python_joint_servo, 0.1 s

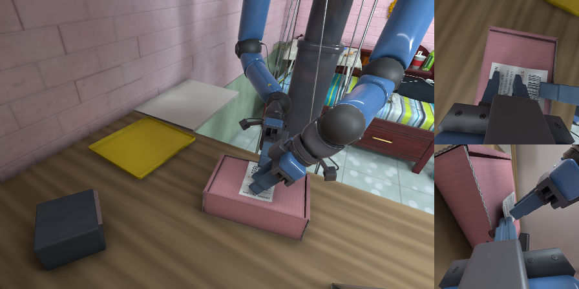R joints -35 -17 99 -66 -33 -16, 482 -72 889, 94 4 -35, 34 2 94, 0. L joints -19 22 73 32 -80 -70, 559 -71 894, 7 -57 -82, -100 -6 -5, 28. Torso joints 743. Base. Camera 992 -30 1300, -77 -26 -58, -35 93 5
right.servo_j([-0.604, -0.303, 1.724, -1.149, -0.576, -0.280])
right.gripper.move(0.000)
left.servo_j([-0.330, 0.385, 1.272, 0.555, -1.388, -1.228])
left.gripper.move(0.028)
torso.move(0.743)
base.move(0.000, 0.000, 0.000)

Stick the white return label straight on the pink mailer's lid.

right.servo_j([-0.614, -0.322, 1.753, -1.141, -0.581, -0.291])
right.gripper.move(0.009)
left.servo_j([-0.333, 0.381, 1.260, 0.550, -1.365, -1.238])
